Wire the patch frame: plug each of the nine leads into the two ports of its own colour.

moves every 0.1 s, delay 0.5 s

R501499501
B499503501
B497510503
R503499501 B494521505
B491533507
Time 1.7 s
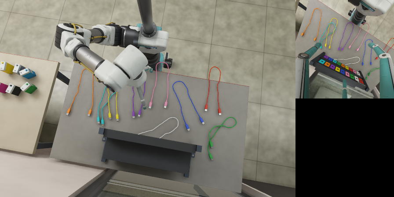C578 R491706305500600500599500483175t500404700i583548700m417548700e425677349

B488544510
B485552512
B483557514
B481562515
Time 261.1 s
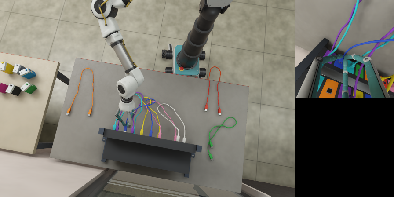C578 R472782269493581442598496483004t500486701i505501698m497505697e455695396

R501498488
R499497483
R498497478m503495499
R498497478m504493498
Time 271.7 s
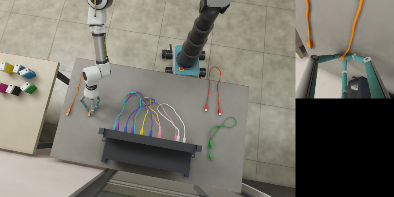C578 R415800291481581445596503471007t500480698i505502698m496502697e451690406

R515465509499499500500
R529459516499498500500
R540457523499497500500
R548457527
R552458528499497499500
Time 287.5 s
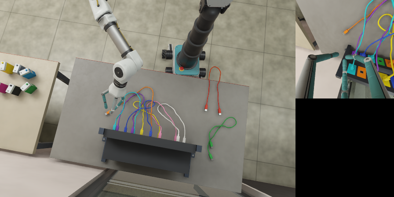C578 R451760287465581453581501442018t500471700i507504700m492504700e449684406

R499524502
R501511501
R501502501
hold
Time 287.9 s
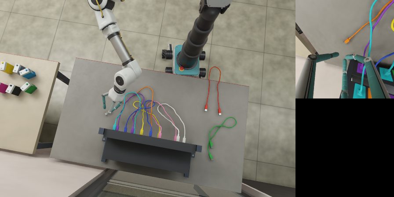C578 R445781288458581459572502431018t500471700i507505700m492504700e454697403

hold
hold
hold
hold
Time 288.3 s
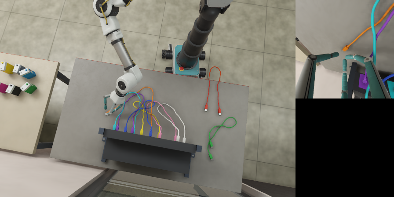C578 R444789289456581461569502428018t500471700i507505700m492504700e456701401

R500499500
hold
hold
R501498501
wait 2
R502500502500497500500
R502503503500493500500
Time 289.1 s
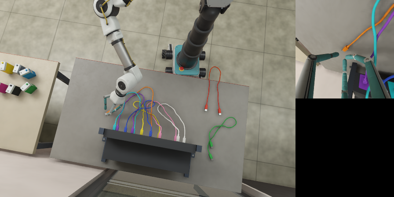C578 R444790289456581461569502428018t500471700i507505700m492504700e456701401

R502508504500489500500
R502512505500486500500
R502517504500488500500
R502521503
R501520503
R501517503
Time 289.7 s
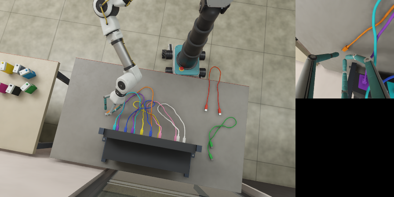C578 R444790289458581459572502431018t500471700i507505700m492504700e455700403

hold
R500504502i501499500
R500500501
Ri502499500
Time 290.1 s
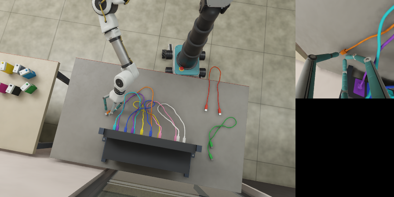C578 R445796289463581454580502440018t500471700i507505700m492504700e455701404

hold
Ri503500501
Rt500510501i502500501m507496497
Rt500518496i493496497m507496496
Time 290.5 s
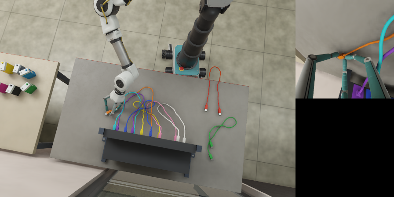C578 R445800290463581454580502440018t500471700i507504699m492504700e456702404

Rt500519495i488493494
Rt500519494i485490493m505497497
Rt500519494i486488493m509492495
Ri488485493m513488493
Ri489487494m513486493
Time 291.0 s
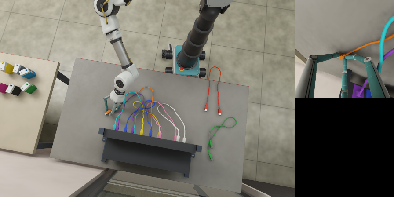C578 R445800290463581454580502440010t500478700i507504699m496503698e456702404

Ri488483493m512485493
Ri489482492m512484492
hold
hold
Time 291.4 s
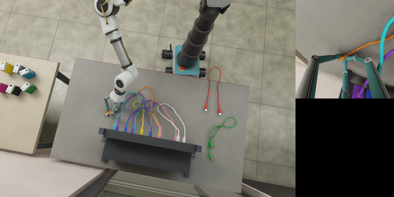C578 R445800290463581454580502440009t500482698i505506698m496504697e456702404

hold
R501488501
R501476501500498500500
R502457501500495500500
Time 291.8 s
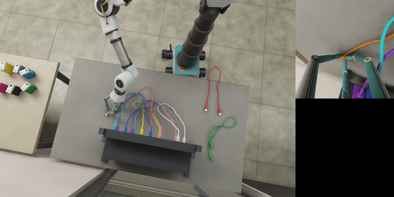C578 R445800290463581454580502440008t500480699i506503698m497502697e456702404

R504444501500490500500
R505434501500486499500
R506430500500483499500
R506428500501482498500
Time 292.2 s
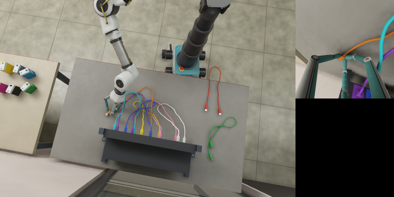C578 R445798290463581454580502440008t500480699i506503698m497502697e455701405

R508428499501481498500
R515432496501480498500
R524441491501479499500
R538459483501479499500
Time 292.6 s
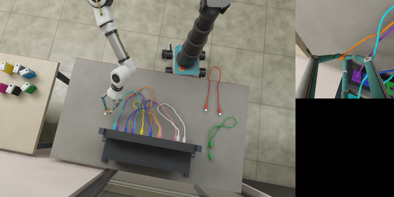C578 R446779289470581450587502451007t500480699i506503698m497502697e449687409

R549479476501479499500
R555498471501480498500
R553510471501481499500e509528472
R540515472501486499500
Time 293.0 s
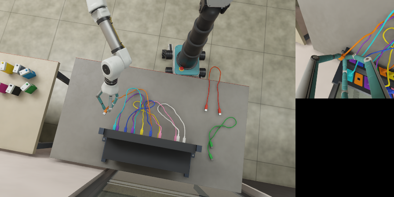C578 R451757288483582445596501472007t500480699i506503698m497502696e446672414

R525514475500490500500
R513509483
hold
R502500498
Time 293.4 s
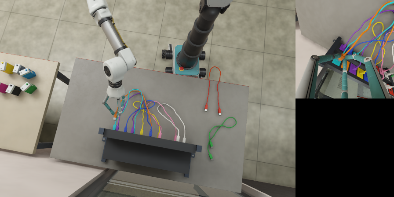C578 R467754279497583444600499494007t500480699i506503698m498502696e447678408

hold
hold
R501498494503504500500
R501498488505507501500
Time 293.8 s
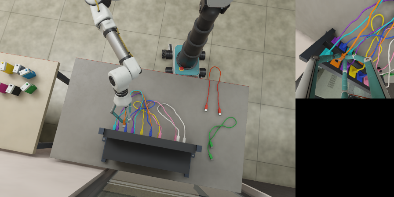C578 R474758272502583444600499503007t500480699i506503698m498502696e450684401

R501497485506508501500
R501498486505506502500
R500498490
R500498492501502501500
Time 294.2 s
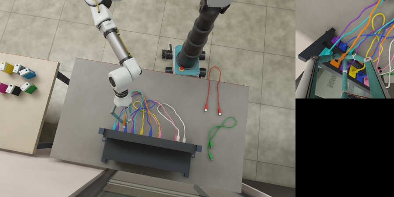C578 R474758272502583444600499502007t500480699i506502698m498502696e450685400

R500498492
R500498491
R500498492
hold
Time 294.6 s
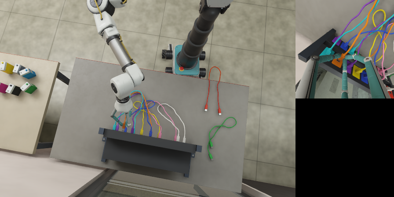C578 R473758267497586449600501495007t500480699i506502698m498502696e454689393

hold
hold
Rt500489500i503501500m492504502
Ri504502500m487507503
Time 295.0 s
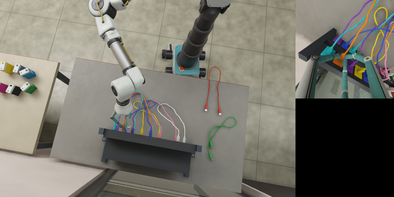C578 R473758265496587450600501494008t500479699i508501698m499501696e455690390

Rt500489499i505504500m486508504
Rt500494500i502503500m494504502
Rt500500501i499501500m502499500
Rt500503501i497499501m506496500
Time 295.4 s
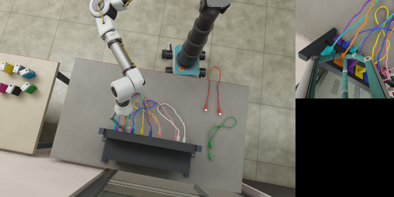C578 R473758265496587450600501494009t500477699i509501698m500501695e455690390

Rm505497500
Rt500501500i498500500m501499500
Ri499501500m498501500
hold
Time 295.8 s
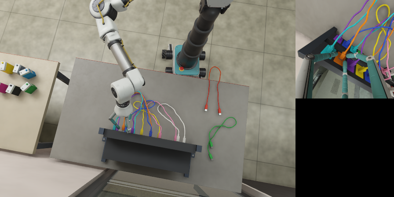C578 R473758264496586450600501494028t500466699i513505698m489508699e455690390

Rm498500501
Rm499500501
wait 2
R501500507497503500500
R502502513494506501500
R502504518492509501500
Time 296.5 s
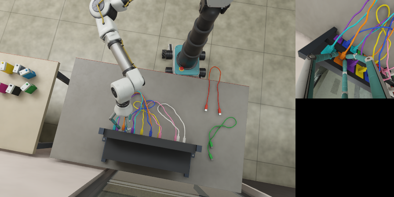C578 R473758264496586450600501494023t500469699i510505699m490506700e455690390

R503503518492509501500
R503502513494507501500
hold
hold
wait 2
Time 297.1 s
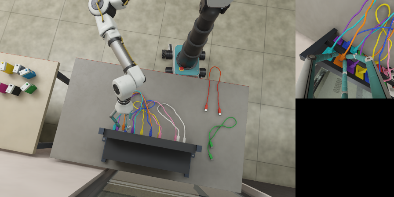C578 R472759267492583445599501487023t500469699i510505699m490506700e453690396

Rt500510500i490495497m510494496
Rt500509501
Rt500509501m510494496
Rt500511500
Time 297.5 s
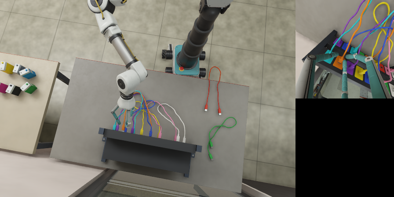C578 R473759269489581442598501483023t500469699i510505699m490506700e453690398

Rt500512499m506497498
Rt500513498
Rt500512498m509493496
Rt500511497m513489493
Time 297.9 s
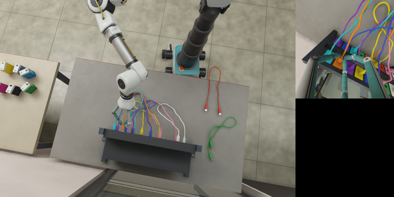C578 R473759269489581442598501483008t500479700i504501697m494503698e453690398

Rm513486493
Rm512484493
Rm511483492
Rm510481492
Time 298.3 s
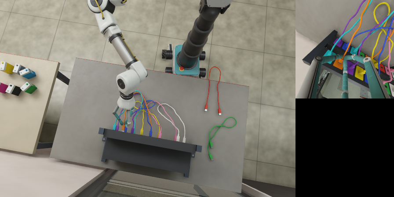C578 R472759269489581442598501483005t500486701i504502697m495506699e453690398

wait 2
R502498499
R503497496
R502497493
R501497489
R500496484m505496498
R499496479m507493496
R500496479m509490494
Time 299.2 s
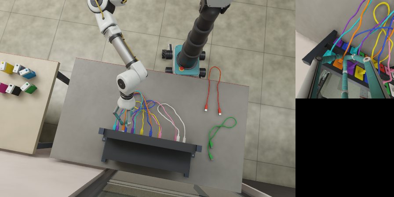C578 R473759269489581442598501483004t500484701i504500697m496504698e453690397

R501496481m510486493
R503496487m510482492
R504497493m509480492
R504497496
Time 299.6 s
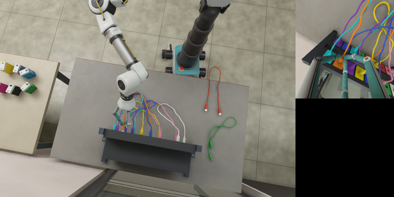C578 R472759268488582444598502482005t500485701i506500698m497504698e454692395

R504498498
R503498498
hold
Rm504495498
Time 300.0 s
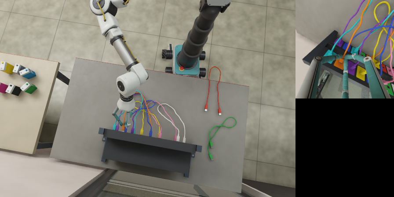C578 R472759268488582444598502481005t500485700i506500698m498504697e454692394

Rm507493497
Rm508492497
Rm510488494
R504497497m512485493
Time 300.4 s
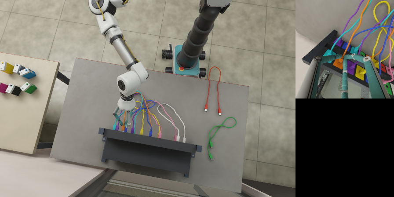C578 R473759268488581443598502482005t500483701i506499697m497503697e454691396

R506497498m511483492
R506496497m502496498
R505496493
R503496491m503496498
Rm508491496
R501499500500500500500m511486493
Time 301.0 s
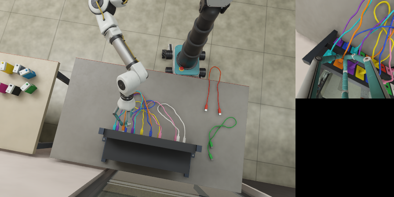C578 R473759268488581443598502482005t500484701i506500698m497504698e454691396

R501499501m511484492
Rm508489495
Rm505493497
Rm504495498
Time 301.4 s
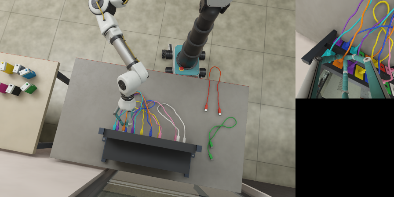C578 R473759268488582443598501482005t500486700i505502698m496505698e454692395

Rt500490500i505504502m495500502
Rt500493499m495500502
Rt500494497
Rt500493498m497501501
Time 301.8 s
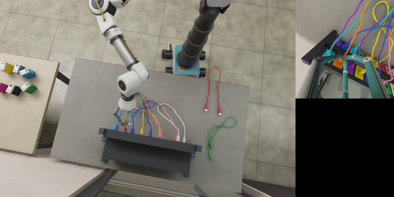C578 R473759268488582444598501481004t500485701i505502698m496504698e454691396

Rt500489500m499500500
Rt500486502
Rt500494502
Rt500500501
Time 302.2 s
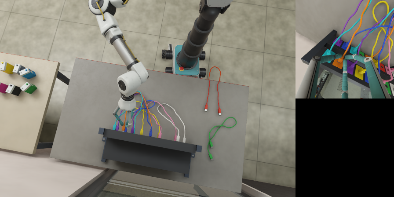C578 R473759268488582443598501482014t500480699i509505699m492505699e454691396

Rt500503500
hold
hold
R501498504499499500500
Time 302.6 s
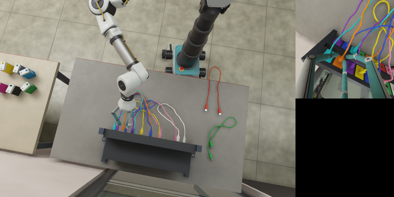C578 R473759268488582443598501482024t500466699i509505700m490505700e454691396

R500498506
R500498506
R500498504
hold
Rm502500499
